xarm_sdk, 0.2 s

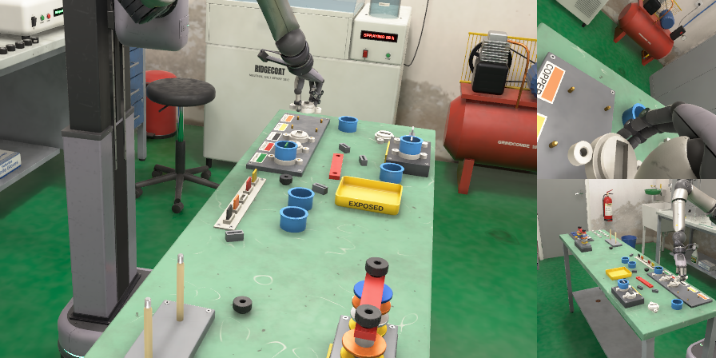R 454 -29 88, 0 -1 -100, 55 84 -1, 44, tips 11 12 104, 20 68 105, 6 68 105, -9 36 47. Base. Camera 576 -1628 576, -12 91 -40, 99 15 6
arm.set_servo_cartesian([454.5, -29.5, 87.8, -179.6, 0.2, 146.6])
arm.set_gripper_position(460)
arm.move_thumb(11.4, 11.6, 104.4)
arm.move_index(19.6, 67.8, 104.9)
arm.move_middle(5.9, 67.8, 105.1)
arm.move_ring(-9.1, 36.4, 47.0)
base.move(0.0, 0.0, 0.0)

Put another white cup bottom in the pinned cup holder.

arm.set_servo_cartesian([454.3, -31.3, 87.9, -179.8, 0.1, 146.6])
arm.set_gripper_position(305)
arm.move_thumb(12.1, 29.5, 101.4)
arm.move_index(18.7, 60.0, 104.0)
arm.move_middle(5.9, 58.6, 103.2)
arm.move_ring(-8.6, 36.0, 47.0)
base.move(1.7, 17.8, -0.1)
